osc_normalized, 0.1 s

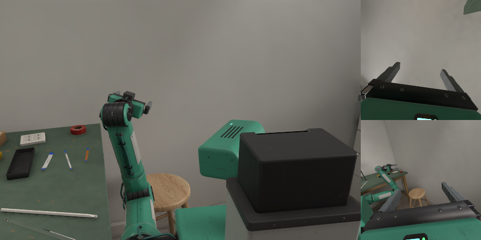R 372 -485 991, 65 76 -7, 76 -64 5, 110. L 570 256 944, 97 -23 -7, 25 93 28, 110. Camera -535 226 1271, 93 -12 -35, -13 -99 -1

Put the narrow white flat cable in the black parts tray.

[0.000, 0.000, 0.000, 0.000, 0.000, 0.000, -1.00, 0.000, 0.013, 0.006, -0.042, -0.019, 0.014, -1.00]
